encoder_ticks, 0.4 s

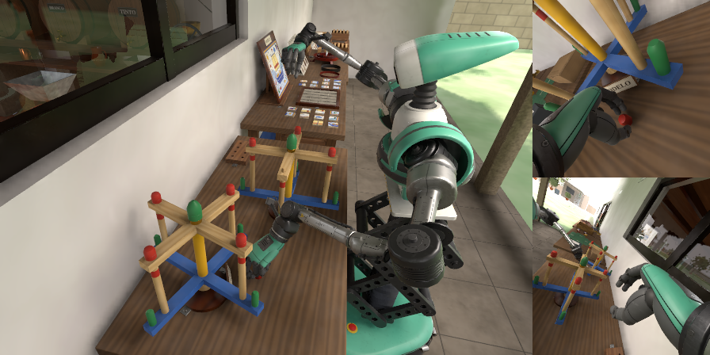R joints 105 71 -69 83 145 -82 -45, 474 -271 433, 3 48 -88, 31 83 46, 38, tips 15 20 124, 24 74 125, 6 73 125, -10 40 66, -22 39 60. L joints 47 78 -62 118 33 -74 93, 454 379 26, 0 0 -100, -73 -68 0, 29, tips 15 -26 124, 23 -71 125, 7 -70 125, -10 -41 65, -21 -39 59. Torso joints 251. Base. Camera 317 978 774, 17 -81 -56, -98 -22 2
3242,2857,1258,2994,3698,1119,1535,38,15,20,124,24,74,125,6,73,125,-10,40,66,-22,39,60,2578,2938,1337,3396,2421,1203,3111,29,15,-26,124,23,-71,125,7,-70,125,-10,-41,65,-21,-39,59,251,0,0,2048

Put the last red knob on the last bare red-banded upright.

3242,2857,1258,2995,3698,1119,1534,38,15,20,124,24,74,125,6,73,125,-10,40,66,-21,39,60,2576,2939,1337,3395,2418,1205,3114,22,15,-27,125,24,-63,126,7,-66,125,-10,-41,66,-21,-40,59,251,0,0,2048
